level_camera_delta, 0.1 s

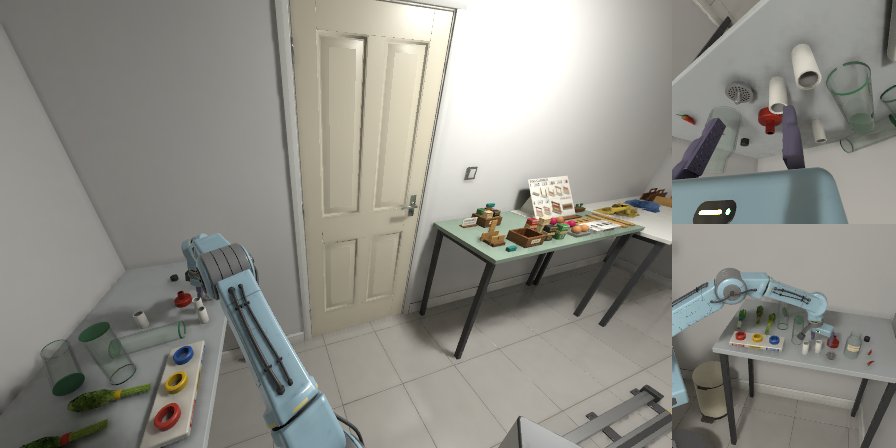R -488 577 621, -23 97 0, -2 -1 -100, 72. Base. Camera 1541, 0 43 90, 100 0 0

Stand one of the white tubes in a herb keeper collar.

R474509501501498501500 B500500500
